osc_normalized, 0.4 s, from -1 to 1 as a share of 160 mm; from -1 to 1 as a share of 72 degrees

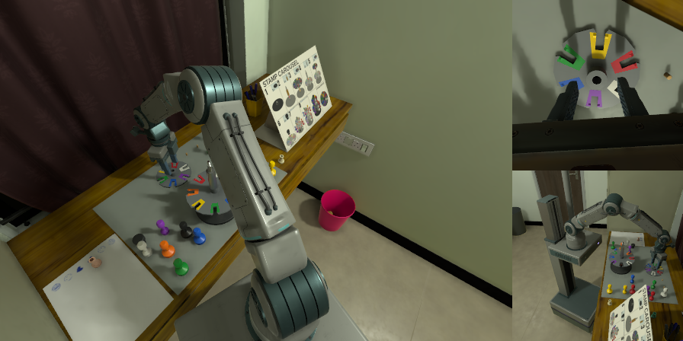R 653 71 54, -1 -1 -100, 75 -66 0, 50. Base. Camera -10 110 697, 56 -34 -75, -52 -85 0

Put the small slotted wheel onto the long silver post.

[0.000, 0.004, -0.151, 0.006, -0.004, 0.001, 0.09, 0.000, 0.000, 0.000]
